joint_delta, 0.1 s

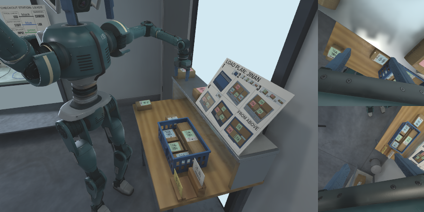R joints 151 33 -108 80 -42 115 -131, 370 -190 722, 0 0 -100, 0 100 0, 110. L joints 82 98 -93 108 88 -79 -102, 321 503 292, 0 0 -100, 92 -38 0, 94. Torso joints 500. Base. Camera 764 -528 775, -43 72 -54, 86 51 0

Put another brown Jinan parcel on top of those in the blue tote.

R500501499503500498500500 L561543459427511481278500 T501 B500500500
